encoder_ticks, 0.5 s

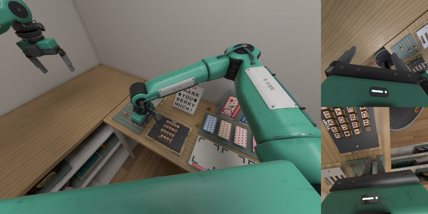R joints 97 14 -104 113 -89 76 -135, 434 36 83, 0 1 -100, -80 60 0, 13. L joints 116 53 -104 80 104 -99 27, 644 413 298, 0 0 -100, 0 -100 0, 110. Torso joints 643. Camera 133 -7 564, 64 -8 -76, -12 -99 0
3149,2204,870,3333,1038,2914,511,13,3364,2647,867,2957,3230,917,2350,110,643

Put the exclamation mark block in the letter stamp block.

3139,2303,835,3470,978,2900,563,8,3363,2648,867,2955,3230,918,2348,110,643
